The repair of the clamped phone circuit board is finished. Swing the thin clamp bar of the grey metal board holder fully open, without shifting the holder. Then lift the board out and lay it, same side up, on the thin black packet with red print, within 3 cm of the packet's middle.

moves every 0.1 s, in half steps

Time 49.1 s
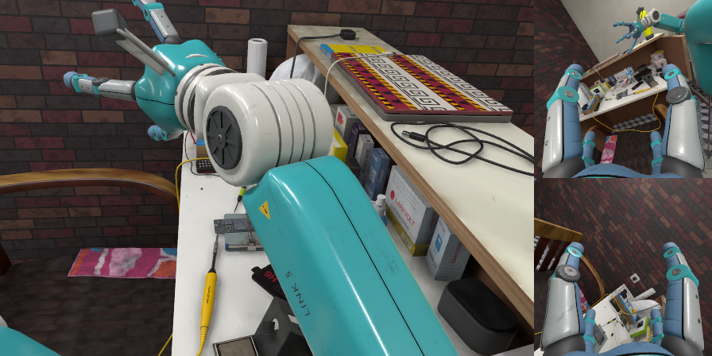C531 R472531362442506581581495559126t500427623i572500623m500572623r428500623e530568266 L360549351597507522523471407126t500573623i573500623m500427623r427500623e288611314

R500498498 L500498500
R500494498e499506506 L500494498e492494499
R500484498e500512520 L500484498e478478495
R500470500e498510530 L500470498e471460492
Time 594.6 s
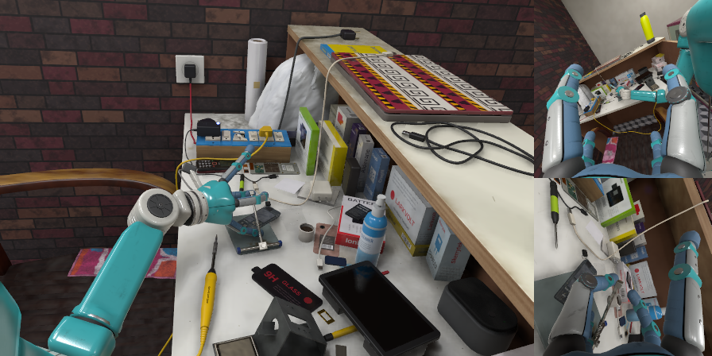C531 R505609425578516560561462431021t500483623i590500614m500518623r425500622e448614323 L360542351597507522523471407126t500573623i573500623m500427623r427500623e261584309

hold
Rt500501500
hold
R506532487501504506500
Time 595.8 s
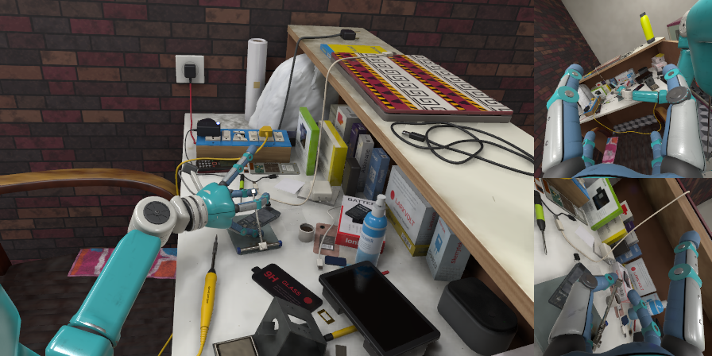C531 R506607422580508560560474424022t500482623i590500614m500518623r422500620e448615321 L360542351597507522523471407126t500573623i573500623m500427623r427500623e261584309

R508526485505504505500
R508526485505504507500
R508528485503504506500
R506528485503504506500r460500452
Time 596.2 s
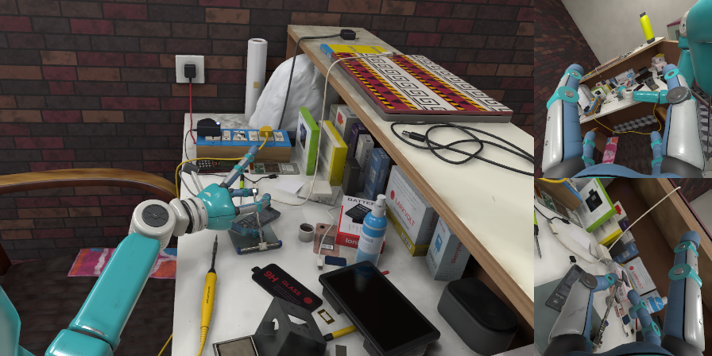C531 R506607421580505559559480422022t500483623i590500614m500518623r421500620e448615320 L360542351597507522523471407126t500573623i573500623m500427623r427500623e261584309

R506528485503504504500
R506526485503504504500t500501499
R506526485503504506500
R506526485503504506500
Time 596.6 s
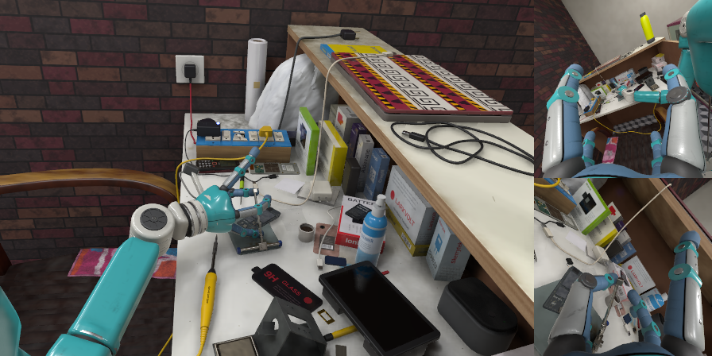C531 R506606420581501559558486420022t500482623i590500614m500518623r420500619e448616318 L360542351597507522523471407126t500573623i573500623m500427623r427500623e261584309

R506526485503504506500
R506526485503504506500
R506526485503504506500
R506526485503504504500
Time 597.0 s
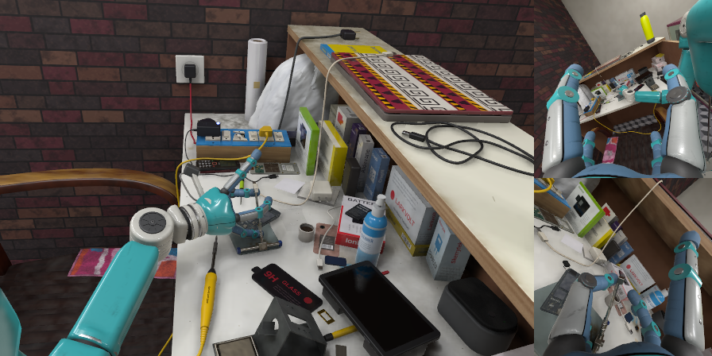C531 R507606418582498558557493418022t500482623i590500614m500518623r419500619e449616317 L360542351597507522523471407126t500573623i573500623m500427623r427500623e261584309

R504526486503506504500
R506526487503506506500
R506526487501504506500
R503526488t500501500
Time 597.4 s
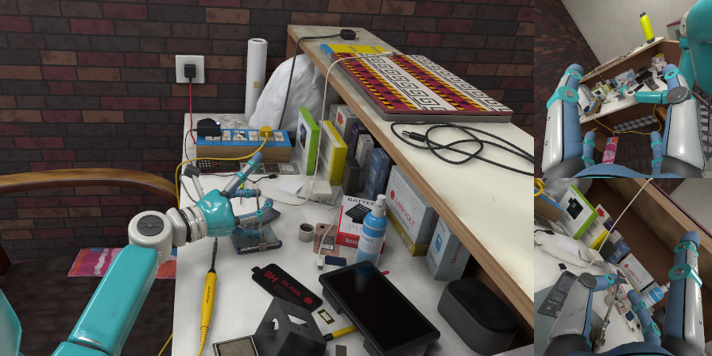C531 R507606417583495556556498417022t500482623i590500614m500518623r418500618e449617317 L360542351597507522523471407126t500573623i573500623m500427623r427500623e261584309

hold
hold
R503528490497504506500
R503528488501506506500
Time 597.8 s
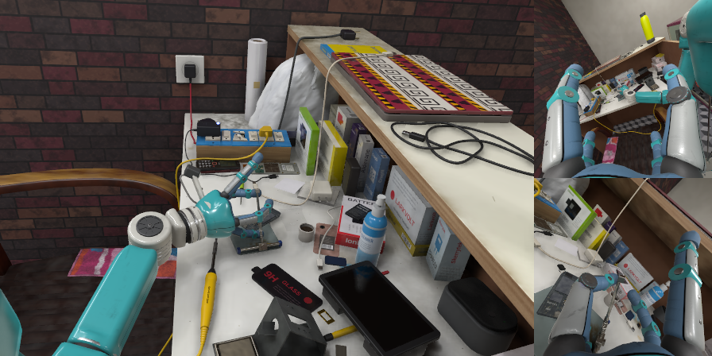C531 R507606416584494555555501416022t500483623i590500614m500518623r417500618e449617317 L360542351597507522523471407126t500573623i573500623m500427623r427500623e261584309

R503528488501508504500
R503528488501508504500
R503528488501508506500
R503528490501508506500
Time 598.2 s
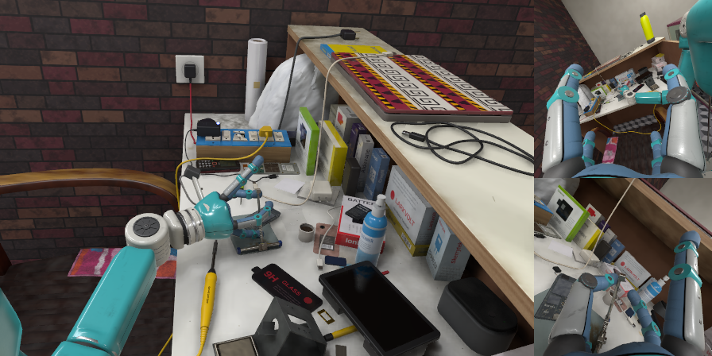C531 R507606415586492550551506414022t500483623i590500614m500518623r417500618e449617317 L360542351597507522523471407126t500573623i573500623m500427623r427500623e261584309

R503528490501508506500
R503528490503506506500
R503530490503508506500
R503530490501508506500
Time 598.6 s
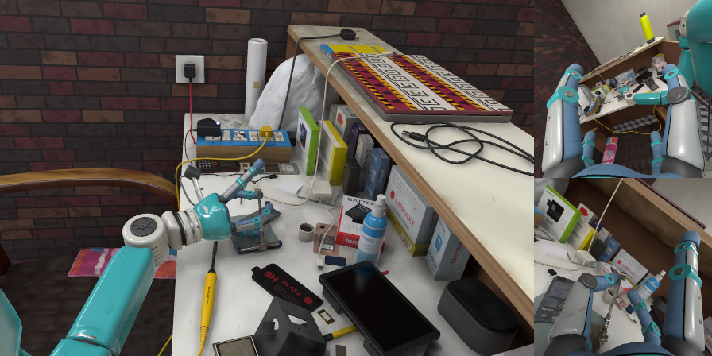C531 R508606414588490546547512412022t500483623i590500614m500518623r417500618e449616318 L360542351597507522523471407126t500573623i573500623m500427623r427500623e261584309

R503530490499508506500t500500501
R503530490501508506500
R503530490501508506500t500499500
R503530490499506506500
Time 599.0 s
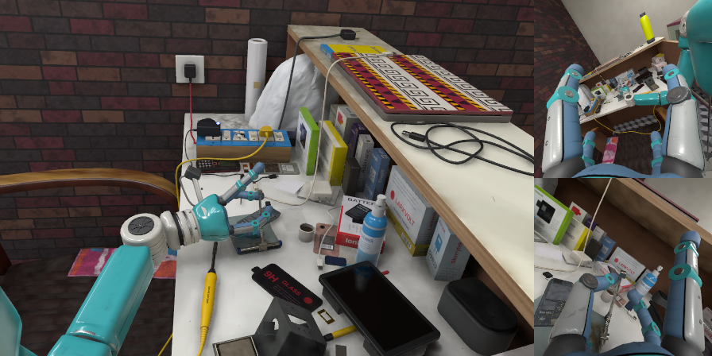C531 R508606413590488541542518411022t500482624i590500614m500518623r417500618e449616319 L360542351597507522523471407126t500573623i573500623m500427623r427500623e261584309

R503530490499508506500
R503530490499508506500
R503530490499508508500
R503532490499508508500
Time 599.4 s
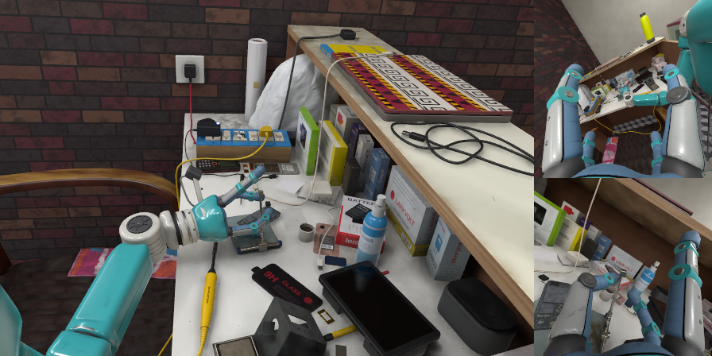C531 R508606412593488536538523410023t500482623i590500614m500518623r417500618e449615321 L360542351597507522523471407126t500573623i573500623m500427623r427500623e261584309

R503532492499508508500
R503532492497508508500
R503532492497508508500
R503532490497508508500
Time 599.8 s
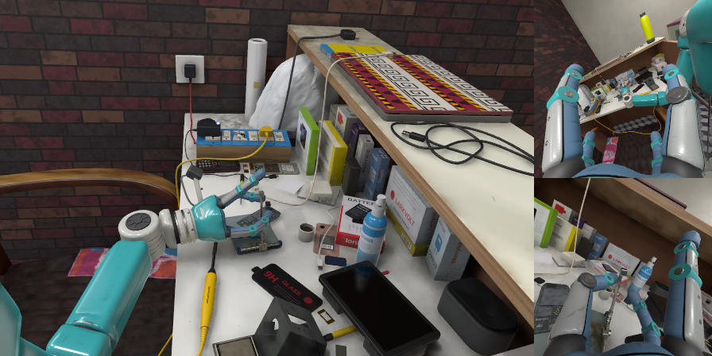C531 R508607411594488531533528410023t500482623i590500614m500518623r417500618e448614322 L360542351597507522523471407126t500573623i573500623m500427623r427500623e261584309

R503532490499508508500
R503532492497506506500
R503532492495504505500
hold
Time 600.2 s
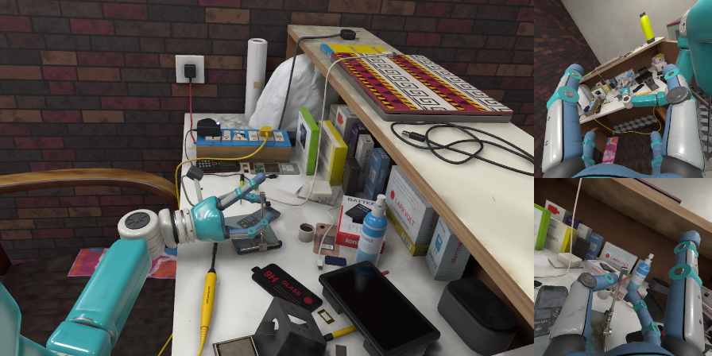C531 R508607410595488528530532410023t500482623i590500614m500518623r417500618e448614323 L360542351597507522523471407126t500573623i573500623m500427623r427500623e261584309

hold
hold
hold
hold
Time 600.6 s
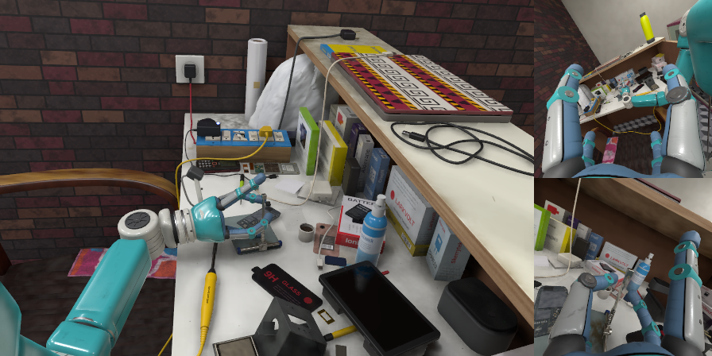C531 R508607410595488527530532410023t500482623i590500614m500518623r417500618e448614323 L360542351597507522523471407126t500573623i573500623m500427623r427500623e261584309

hold
hold
hold
hold
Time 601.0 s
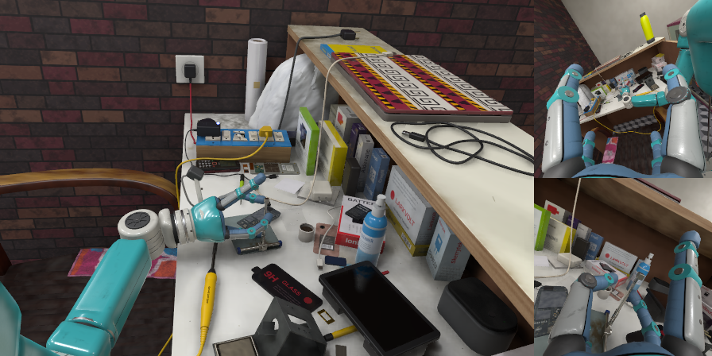C531 R508607410595488527530532410023t500482623i590500614m500518623r417500618e448614323 L360542351597507522523471407126t500573623i573500623m500427623r427500623e261584309

hold
R503530494493504505500m500499500
R503530494495508507500
R503530492497508508500
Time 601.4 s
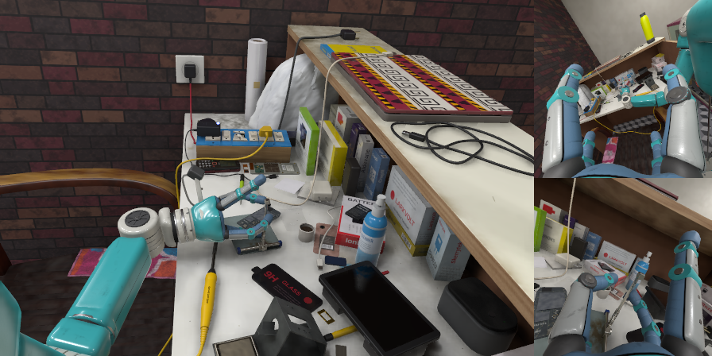C531 R508607409596489524527535410023t500482623i590500614m500518623r417500618e448613324 L360542351597507522523471407126t500573623i573500623m500427623r427500623e261584309

R501530492497508506500
R501530492497508506500
R501528492497508506500m500498500
R503528492497506508500
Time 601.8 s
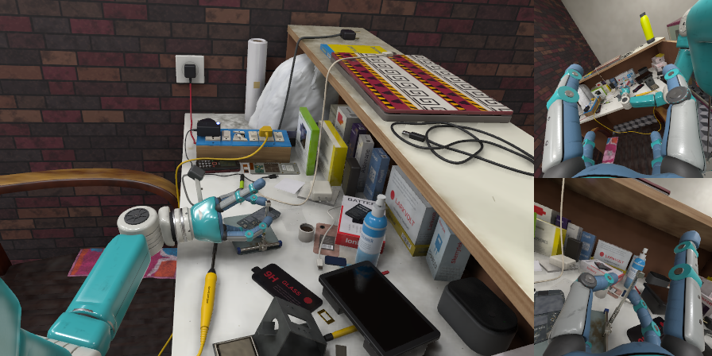C531 R508607408597488519522540411023t500482623i590500614m500518624r416500617e447612326 L360542351597507522523471407126t500573623i573500623m500427623r427500623e261584309

R503528494497506508500m500498499
R501530494497506508500r466500457
R501530494495506507500
R501528494495506507500
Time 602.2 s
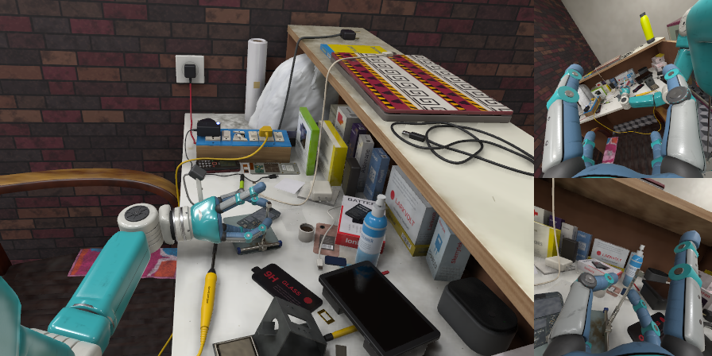C531 R508607407598490515518544412022t500482623i590500614m500518623r415500617e447611327 L360542351597507522523471407126t500573623i573500623m500427623r427500623e261584309

R501528494495506507500
R503530494497506508500
R503530492497506508500
R503530494495504507500
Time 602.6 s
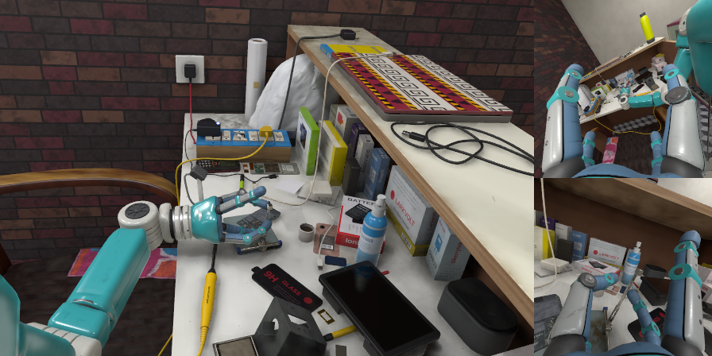C531 R508608406599491511514549414022t500482623i590500614m500517623r415500616e447611329 L360542351597507522523471407126t500573623i573500623m500427623r427500623e261584309

R503530494495504507500
R503530494493504507500m500501500
hold
hold
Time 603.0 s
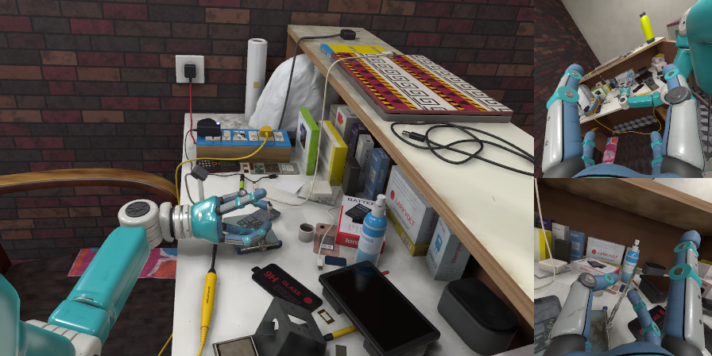C531 R508608406599492509512551415022t500482623i590500614m500518623r415500616e446610329 L360542351597507522523471407126t500573623i573500623m500427623r427500623e261584309

R501530494493502505500
R501530492495502507500
R501530492497502508500
R501532492497502508500
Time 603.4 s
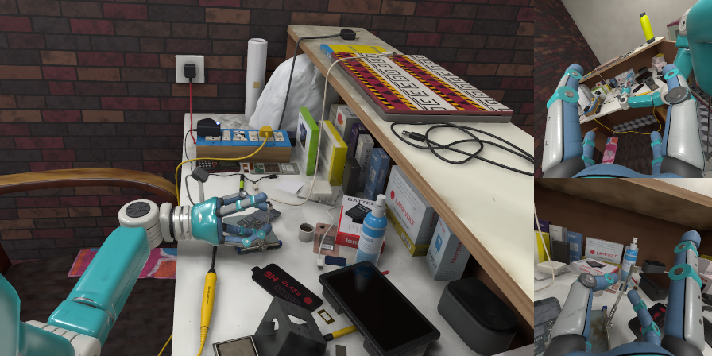C531 R509608405599493508510555417023t500482623i590500614m500518623r414500616e446610329 L360542351597507522523471407126t500573623i573500623m500427623r427500623e261584309

R501532492497502508500
R501532492497504510500
R501532494495504509500
R501532494495502509500
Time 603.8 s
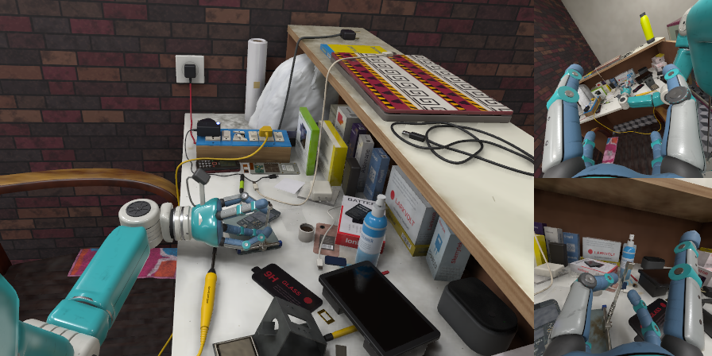C531 R509609404600495505507560420023t500482623i590500614m500518623r414500616e446610329 L360542351597507522523471407126t500573623i573500623m500427623r427500623e261584309

R501532494495502509500
R501532494495502507500
R499532496493502507500
R500532496491502509500r467500456
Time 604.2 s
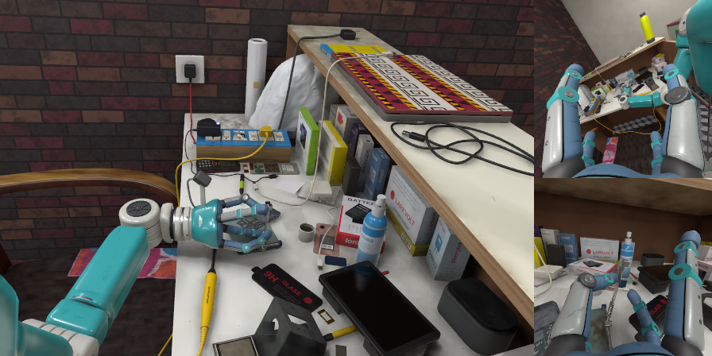C531 R509610403600497503505564423023t500481623i590500614m500518623r414500616e446610329 L360542351597507522523471407126t500573623i573500623m500427623r427500623e261584309

Rt500501500r467500458
R500532498489500507500
hold
Rt500502499
R498530500t500503499
R498528500485500504500
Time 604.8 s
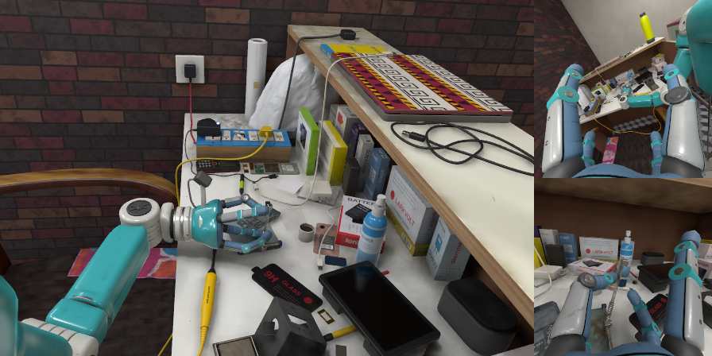C531 R509610403600497503504565424024t500481624i590500614m500518623r414500616e445610330 L360542351597507522523471407126t500573623i573500623m500427623r427500623e261584309

R498524502482498502500t500503499
R496522503482498500500t500503499
R496520503482498500500t500503499
R496518503r467500456
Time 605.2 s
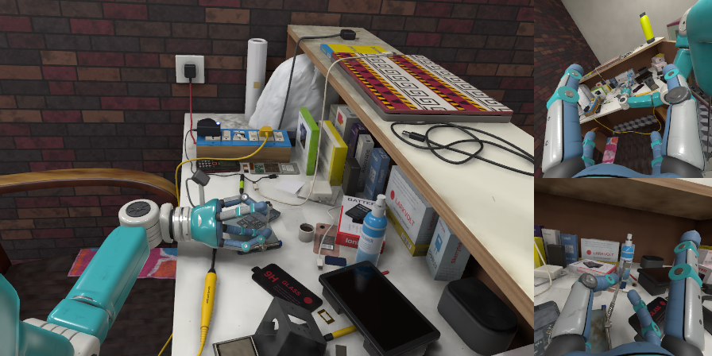C531 R509609403600494504507561421021t500483623i590500614m500518623r413500615e446610330 L360542351597507522523471407126t500573623i573500623m500427623r427500623e261584309

R498516502486500502500t500499500
R496514501486500500500r469500458
R496514503r470500458
R496512503490498503500r471500458
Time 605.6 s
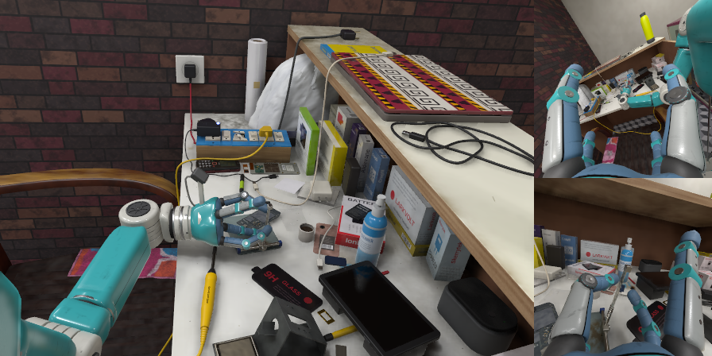C531 R509608403600491503508558419022t500483623i590500614m500518623r409500613e446610330 L360542351597507522523471407126t500573623i573500623m500427623r427500623e261584309

R496510503490498503500r471500458
R493508505490498501500r472500458
R493508505492498501500
R494508503
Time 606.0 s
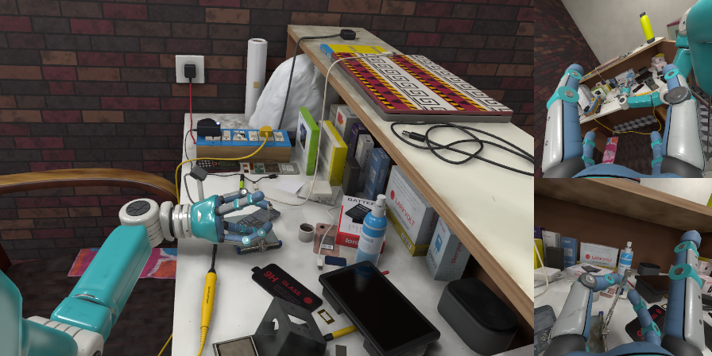C531 R509606404599488503509556418022t500483623i590500614m500518623r404500608e447610330 L360542351597507522523471407126t500573623i573500623m500427623r427500623e261584309

R494506501494498503500
R492504501r478500464
R490502499r480500467
R488498497r482500469
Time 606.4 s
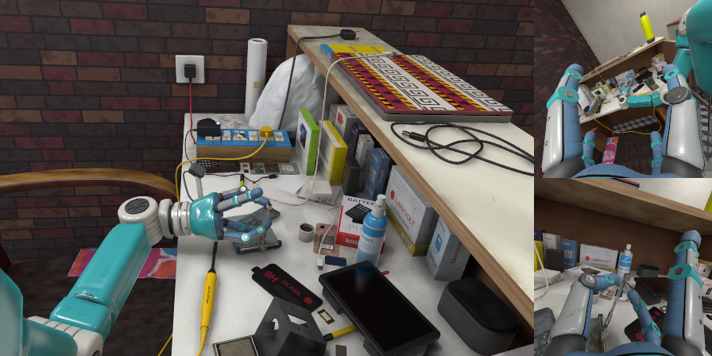C531 R508604404599488503509555417022t500483623i590500614m500518623r398500602e446610330 L360542351597507522523471407126t500573623i573500623m500427623r427500623e261584309

R489496495494498503500
R479488493488498501500r485500472
R469478490482500498500r486500474
R465470488480500496500r487500475
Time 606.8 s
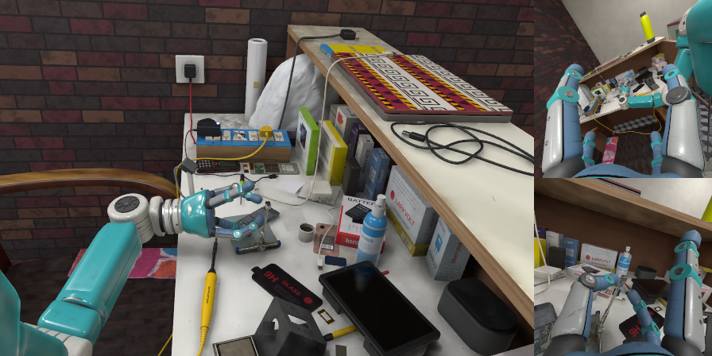C531 R504602402599488504510549414022t500483623i590500614m500518623r395500599e443611328 L360542352597507522523470407126t500573623i573500623m500427623r427500623e261584309

R467468488480500496500r500500501
R469468490482500496500r505500506e488504486
R471470492485500494500r507500508e489502489
R483482494490500497500r506500506
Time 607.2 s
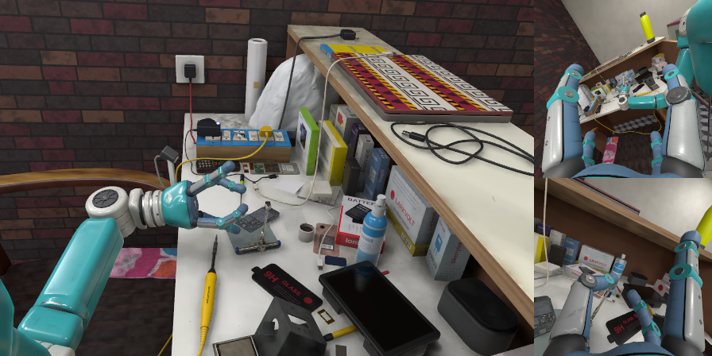C531 R497595401599485507512537408022t500483623i590500614m500518623r399500604e439611325 L360542352597507522523471407126t500573623i573500623m500427623r427500623e261584309

R492492497
hold
Rr501500501
Ri505500496
Rt500492503m500508503
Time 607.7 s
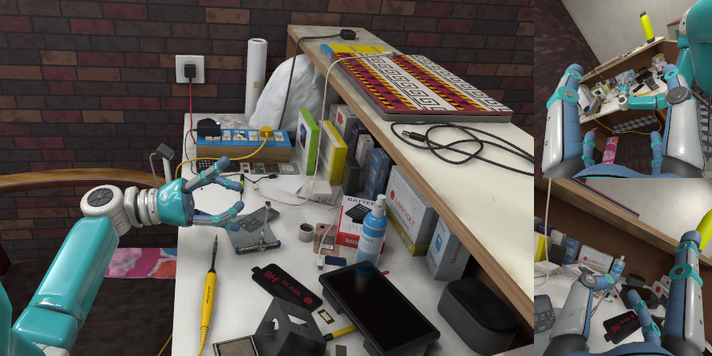C531 R496595400599485507512535407022t500483623i591500613m500518623r403500608e439611325 L360542352597507522523470407126t500573623i573500623m500427623r427500623e261584309

Rt500474506i504500497m500525506
Rt500458503i504500497m500543503
Rt500457498m500546497
Rt500467495m500534495
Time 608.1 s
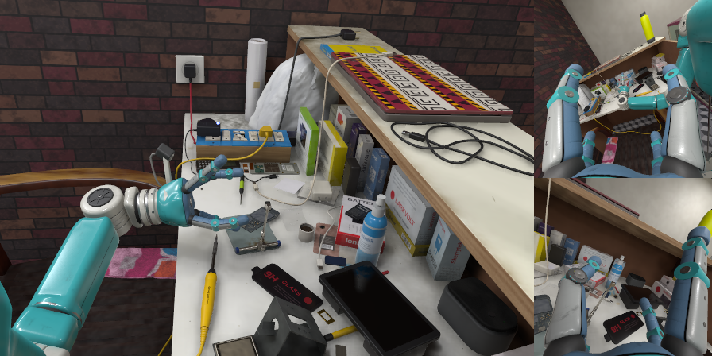C531 R496595400599485507512535407095t500445628i595500610m500554628r404500608e439611325 L360542352597507522523470407126t500573623i573500623m500427623r427500623e261584309

Rm500519495
hold
Rt500498499
R500498498t500502500m500499500
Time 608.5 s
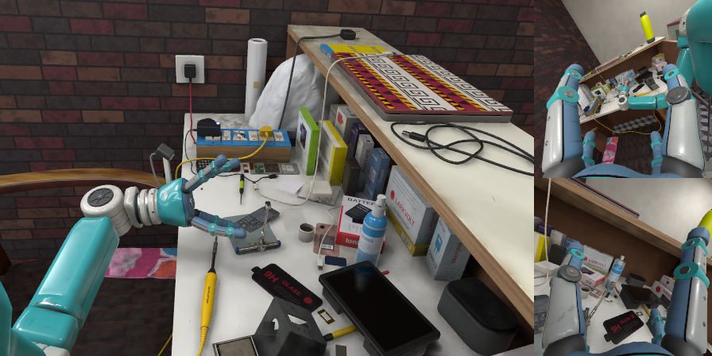C531 R496595400599485507512535407126t500427624i595500610m500572623r404500608e439611325 L360542352597507522523470407126t500573623i573500623m500427623r427500623e261584309

R500498500498498504500t500507502i500500499m500490503r501500501
R498498502493496507500t500502500i501500499m500498500r500500499
R496500503490494513500t500508502i500500499m500487503r502500502
R495500505488492519500t500498499i503500498m500503499r499500499e490500497
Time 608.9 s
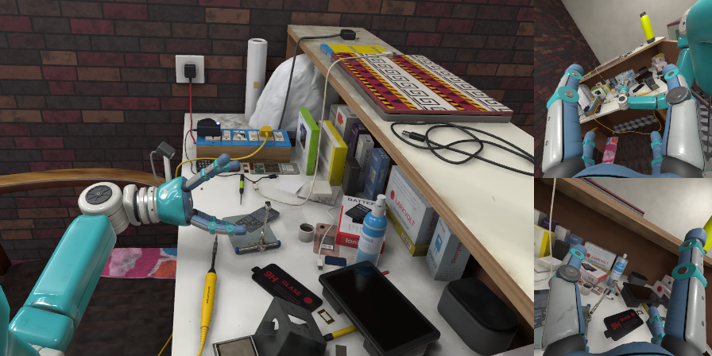C531 R496595401599490510513532406121t500432625i593500611m500566625r405500609e437611324 L360542352597507522523470407126t500573623i573500623m500427623r427500623e261584309

R495500507485490522500i503500497e498500498
R495500509483490524500t500496498m500507498e504500500
R495500509483490526500e501498504
R493500509483490526500i501500499r498500498e495496507
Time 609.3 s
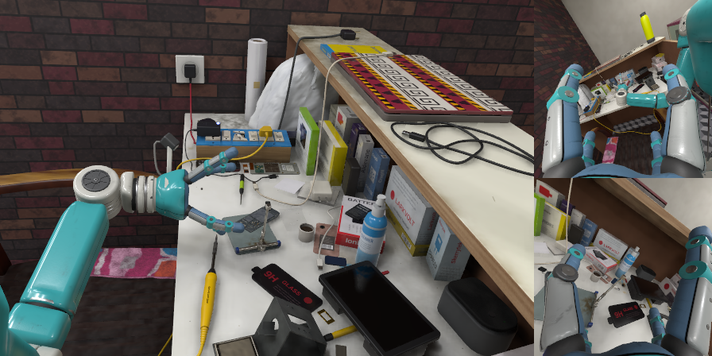C531 R494596403598510518515523404126t500430623i596500609m500569624r406500610e437611324 L360542352597507522523470407126t500573623i573500623m500427623r427500623e261584309

R493500509483490526500m500501499e497494510
R495500509483488526500e502494512
R495500509483488526500e498490516
R495502507483490526500e492486519
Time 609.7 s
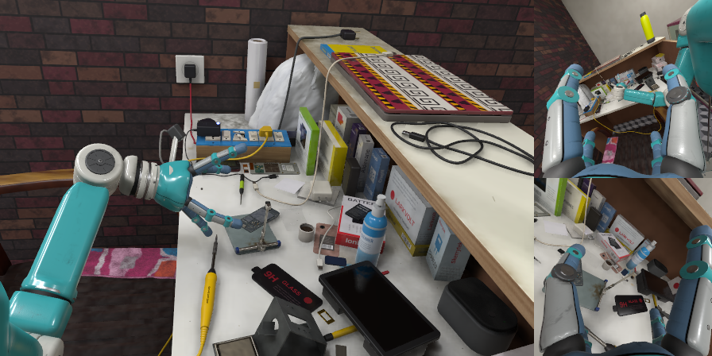C531 R493598406592531523520513403126t500430623i596500608m500570623r406500610e436609327 L360542352597507522523470407126t500573623i573500623m500427623r427500623e261584309

R495502507482490528500
R497502510482490528500
R499502508483490526500
R499502508483490526500
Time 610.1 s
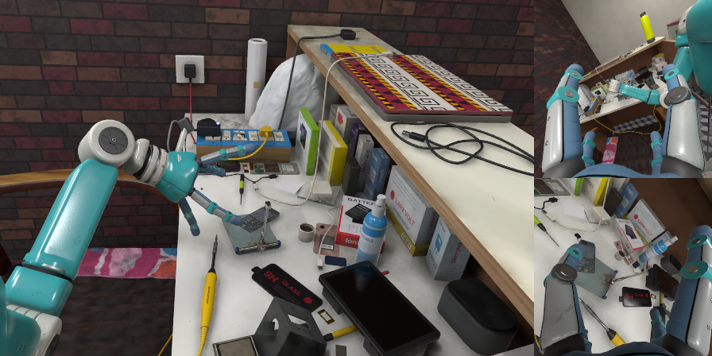C531 R492599408582552524526504403126t500430623i596500608m500570623r406500610e434605333 L360542352597507522523470407126t500573623i573500623m500427623r427500623e261584309

R501504508485490526500
R501508510486492529500
R504514513488496529500
R508518513488500531500
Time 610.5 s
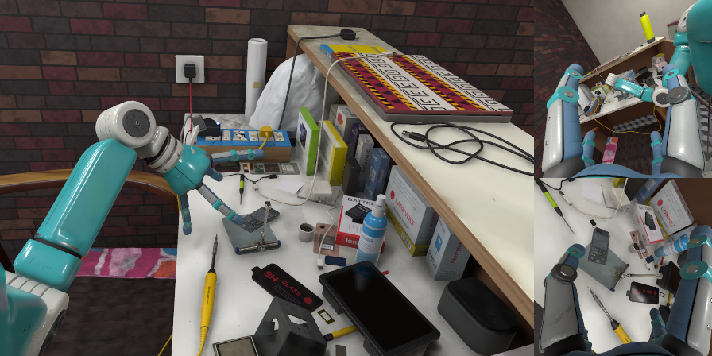C531 R491602411568570522531500405126t500430623i596500608m500570623r406500610e435600339 L360542352597507522523470407126t500573623i573500623m500427623r427500623e261584309

R511524511490500531500
R513524512490500531500
R513524512490500531500
R515524512490500533500
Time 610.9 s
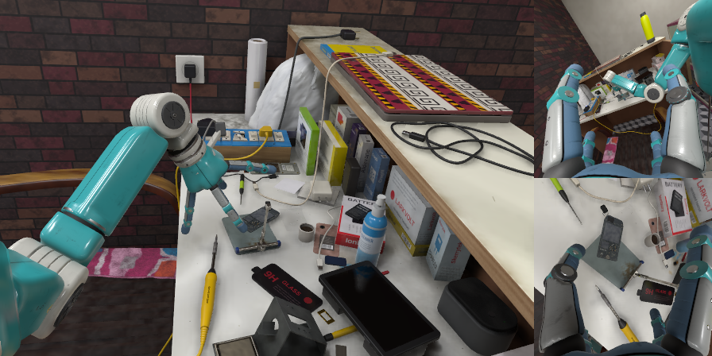C531 R493608413549586516531499405126t500430623i596500608m500570623r406500610e439594347 L360542352597507522523470407126t500573623i573500623m500427623r427500623e261584309

R515526512490500533500
R515524510490502531500
R515524510490502531500e524462531
R513524512492500531500e522458533
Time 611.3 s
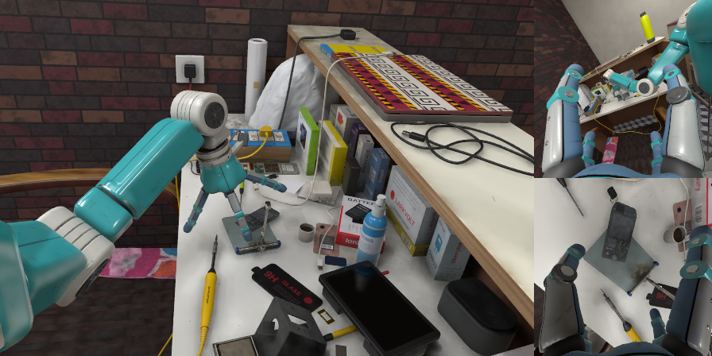C531 R496615416527596508530499405126t500430623i596500608m500570623r406500610e445587354 L360542352597507522523470407126t500573623i573500623m500427623r427500623e261584309

R511522511493500527500e529462528
R511520507493500523500e531466524
R509514505494500519500e526470519
R505508505496500514500e518478514
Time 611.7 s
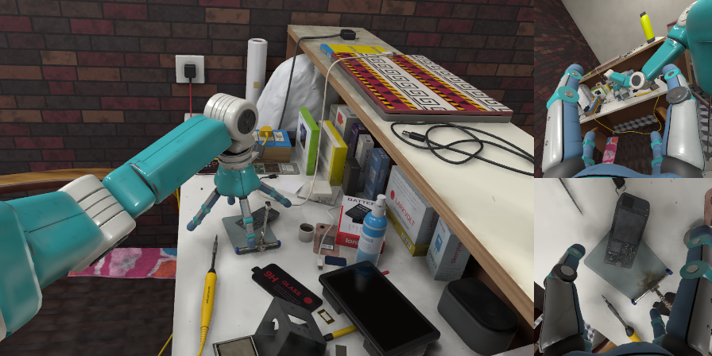C531 R498619418508600502531499405126t500430623i596500608m500570623r406500610e451579359 L360542352597507522523470407126t500573623i573500623m500427623r427500623e261584308

R504502502499500508500
R502498498
hold
hold
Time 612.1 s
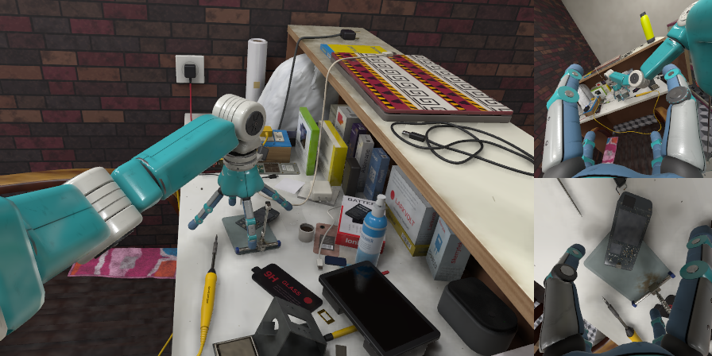C531 R498620419505600502531500405126t500430623i596500608m500570623r406500610e452578360 L360542352597507522523470407126t500573623i573500623m500427623r427500623e261584309

R500504500
R502512500500498502500
R502516498
R502514500500498502500
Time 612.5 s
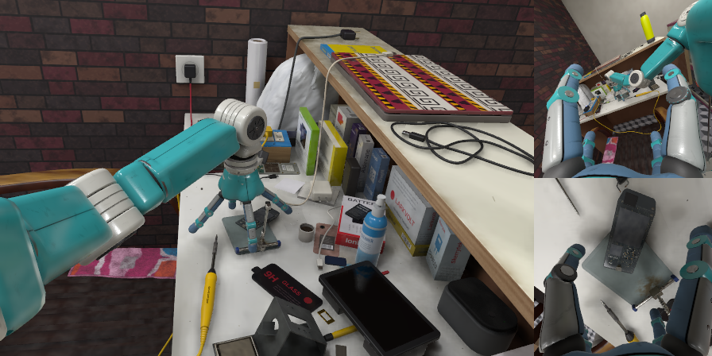C531 R498623419504600501532500405126t500430623i596500608m500570623r406500610e453578360 L360542352597507522523470407126t500573623i573500623m500427623r427500623e261584309

R500510500
R500504498
R500502498
R500502498
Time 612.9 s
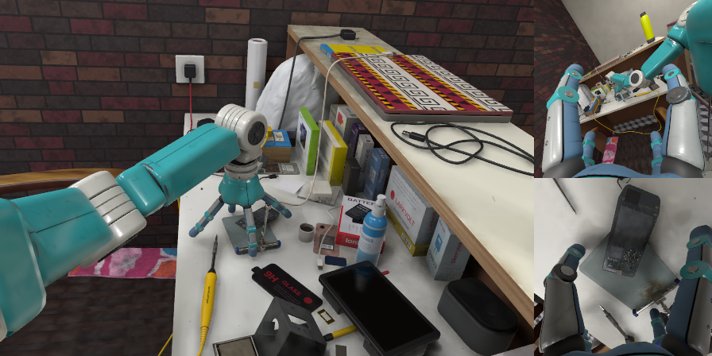C531 R498625419503600501532500405126t500430623i596500608m500570623r406500610e454579360 L360542352597507522523470407126t500573623i573500623m500427623r427500623e261584309

R500502498
R500502498
hold
hold
